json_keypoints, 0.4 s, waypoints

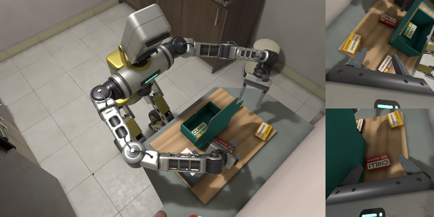R 541 47 83, -13 71 -69, 99 15 -3, 104. L 472 283 135, 21 -58 -78, -94 -33 0, 73. Base. Camera 657 -406 1025, -41 35 -84, 68 73 -3
{"right": {"points": [556.7, -38.7, 165.4, 480.1, 37.6, 84.5, 602.6, 56.5, 81.3]}, "left": {"points": [447.1, 353.2, 229.1, 428.2, 267.8, 134.8, 515.6, 298.4, 135.0]}, "base": [0.0, 0.0, 0.000]}

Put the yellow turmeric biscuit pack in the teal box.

{"right": {"points": [556.3, -36.9, 165.3, 480.2, 36.7, 81.4, 602.4, 57.8, 80.7]}, "left": {"points": [586.0, 364.2, 181.4, 551.7, 288.6, 83.2, 643.0, 303.8, 83.2]}, "base": [-0.1, -0.1, 0.000]}
